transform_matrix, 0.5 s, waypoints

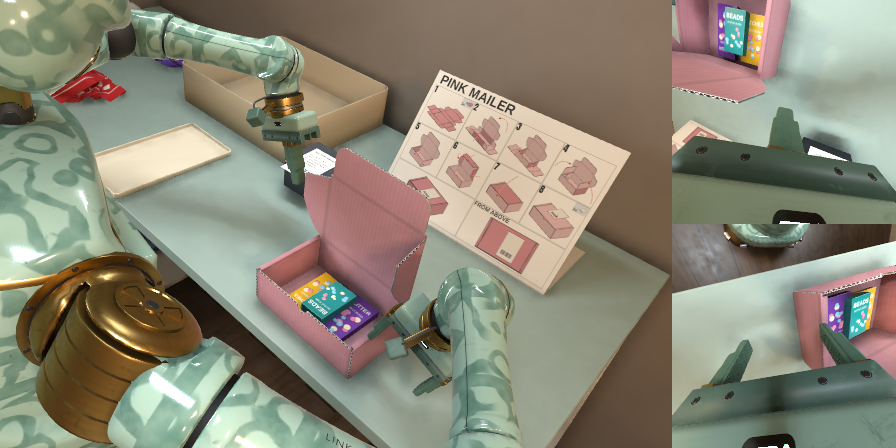R 466 -235 61, -4 39 -92, -13 91 39, 94. L 546 142 144, 0 -39 -92, -11 92 -39, 0. Base. Camera 9 -545 733, 54 57 -62, 78 -62 10
right matrix: -0.991 -0.130 -0.040 0.466 -0.135 0.912 0.387 -0.235 -0.014 0.389 -0.921 0.061; gripper: 0.094
left matrix: -0.994 -0.108 -0.001 0.546 -0.100 0.916 -0.389 0.142 0.043 -0.386 -0.921 0.144; gripper: 0.000
base: 0.000 0.000 0.000

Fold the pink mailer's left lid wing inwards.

right matrix: -0.991 -0.128 -0.037 0.466 -0.133 0.931 0.340 -0.236 -0.009 0.342 -0.940 0.049; gripper: 0.093
left matrix: -0.995 -0.095 0.030 0.518 -0.099 0.904 -0.415 0.097 0.013 -0.416 -0.909 0.146
